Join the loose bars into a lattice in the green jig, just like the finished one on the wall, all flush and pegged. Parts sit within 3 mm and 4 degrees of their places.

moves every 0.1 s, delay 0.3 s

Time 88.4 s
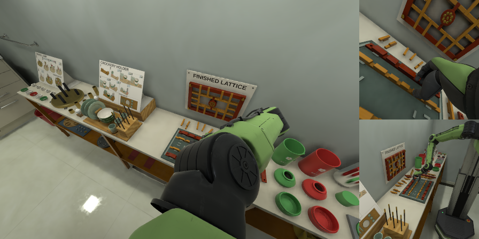C549 R541688366504600506538493592023t515528624i523566626m506566626r490540566e573584323 E435548

R499501508499494499500
R502502517497487497500
R505503527496480496500
R505504534495475495500
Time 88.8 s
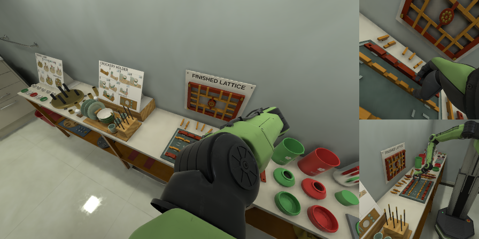C548 R541688366504600506538493592023t515528624i523566626m506566626r490540566e572584323 E435548

R505503538495472494500
R505502537496471494500
R507501535497471495500
R509501532499471496500
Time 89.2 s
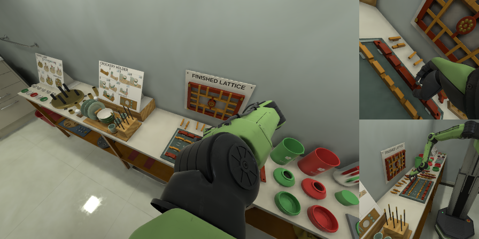C548 R543690378509600501507498600023t515528624i523566626m506566626r490540566e569581328 E435548

R511499528500471497500
R512497523501471498500
R512495520502471498500
R512493516504473499500
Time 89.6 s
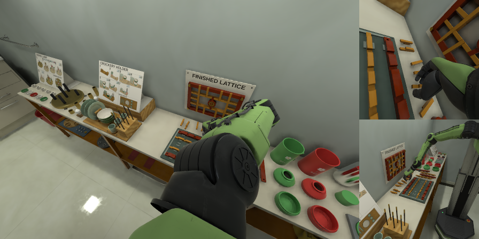C548 R547690392516599503465503594023t515528624i523566626m506566626r490540566e567581330 E435548

R509493510504480499500
R505495506503487499500
R502497503502494499500
R501499501501497500500
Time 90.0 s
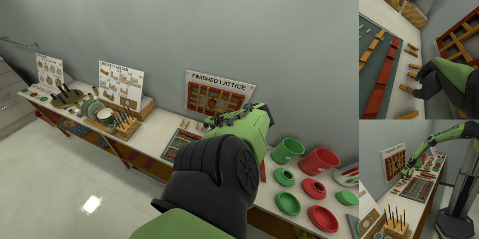C548 R552687400515598513431501573023t515528624i523566626m506566626r490540566e565585330 E435548

R500499500
hold
hold
hold
